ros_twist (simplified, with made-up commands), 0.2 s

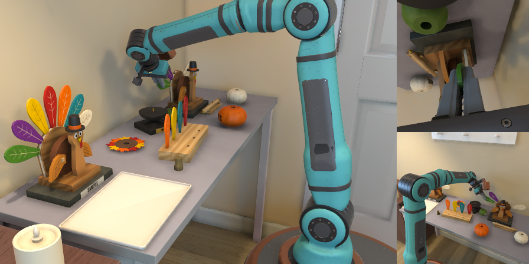R 702 -248 144, -2 -67 -75, 100 -1 -2, 4. Base. Camera 109 1137 556, 28 -88 -37, -95 -31 2

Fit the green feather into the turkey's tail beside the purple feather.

twist: {linear: {x: -0.003, y: -0.009, z: -0.004}, angular: {x: -0.02, y: -0.01, z: 0.01}}
gripper: {position: 0.000}
cmd_vel: {linear: {x: 0.000, y: 0.000}, angular: {z: 0.00}}
